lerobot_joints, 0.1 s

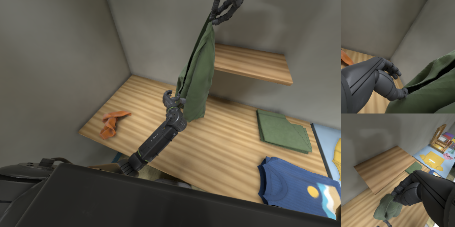R joints 149 1 -136 69 130 -81 135, 573 -41 632, 36 36 -86, 17 -93 -31, 0, tips 9 34 105, 19 41 105, 4 48 106, -11 39 102, -24 40 92. L joints 10 2 -37 108 -56 -69 137, 559 69 302, 91 -30 -28, -31 -95 0, 33, tips 13 -17 104, 17 -62 105, 4 -62 105, -11 -62 102, -23 -62 92. Torso joints 884. Base. Head 10 55. Camera 125 12 743, 56 10 -82, 18 -98 0
{"right_j1.pos": 148.7, "right_j2.pos": 1.0, "right_j3.pos": -135.5, "right_j4.pos": 69.4, "right_j5.pos": 129.7, "right_j6.pos": -81.2, "right_j7.pos": 134.7, "right_grip.pos": 0, "right_thumb_x.pos": 8.8, "right_thumb_y.pos": 34.0, "right_thumb_z.pos": 104.8, "right_index_x.pos": 19.0, "right_index_y.pos": 40.6, "right_index_z.pos": 105.0, "right_middle_x.pos": 4.4, "right_middle_y.pos": 47.5, "right_middle_z.pos": 105.8, "right_ring_x.pos": -10.7, "right_ring_y.pos": 38.5, "right_ring_z.pos": 102.0, "right_little_x.pos": -23.5, "right_little_y.pos": 39.9, "right_little_z.pos": 91.9, "left_j1.pos": 9.9, "left_j2.pos": 2.1, "left_j3.pos": -36.7, "left_j4.pos": 108.1, "left_j5.pos": -55.9, "left_j6.pos": -69.0, "left_j7.pos": 137.1, "left_grip.pos": 40, "left_thumb_x.pos": 13.0, "left_thumb_y.pos": -16.8, "left_thumb_z.pos": 103.9, "left_index_x.pos": 17.3, "left_index_y.pos": -61.9, "left_index_z.pos": 105.0, "left_middle_x.pos": 3.5, "left_middle_y.pos": -62.1, "left_middle_z.pos": 105.0, "left_ring_x.pos": -10.5, "left_ring_y.pos": -62.2, "left_ring_z.pos": 102.4, "left_little_x.pos": -23.3, "left_little_y.pos": -62.3, "left_little_z.pos": 91.6, "t1.pos": 883.7, "forward.pos": 0.0, "left.pos": 0.0, "turn_left.pos": 0.0, "pan.pos": 10.1, "tilt.pos": 55.1}

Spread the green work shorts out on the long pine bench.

{"right_j1.pos": 148.7, "right_j2.pos": 1.0, "right_j3.pos": -135.5, "right_j4.pos": 69.5, "right_j5.pos": 129.7, "right_j6.pos": -81.2, "right_j7.pos": 134.7, "right_grip.pos": 0, "right_thumb_x.pos": 16.2, "right_thumb_y.pos": 63.6, "right_thumb_z.pos": 90.1, "right_index_x.pos": 15.0, "right_index_y.pos": 24.5, "right_index_z.pos": 96.6, "right_middle_x.pos": 4.3, "right_middle_y.pos": 37.7, "right_middle_z.pos": 101.1, "right_ring_x.pos": -10.6, "right_ring_y.pos": 38.7, "right_ring_z.pos": 101.8, "right_little_x.pos": -23.5, "right_little_y.pos": 39.8, "right_little_z.pos": 91.9, "left_j1.pos": 9.8, "left_j2.pos": 6.5, "left_j3.pos": -36.4, "left_j4.pos": 111.0, "left_j5.pos": -48.2, "left_j6.pos": -63.8, "left_j7.pos": 134.1, "left_grip.pos": 32, "left_thumb_x.pos": 13.0, "left_thumb_y.pos": -19.2, "left_thumb_z.pos": 103.9, "left_index_x.pos": 17.3, "left_index_y.pos": -57.9, "left_index_z.pos": 105.0, "left_middle_x.pos": 3.5, "left_middle_y.pos": -57.1, "left_middle_z.pos": 105.0, "left_ring_x.pos": -10.5, "left_ring_y.pos": -56.2, "left_ring_z.pos": 102.4, "left_little_x.pos": -23.3, "left_little_y.pos": -57.3, "left_little_z.pos": 91.6, "t1.pos": 883.8, "forward.pos": -0.1, "left.pos": -0.1, "turn_left.pos": 0.0, "pan.pos": 10.1, "tilt.pos": 55.0}
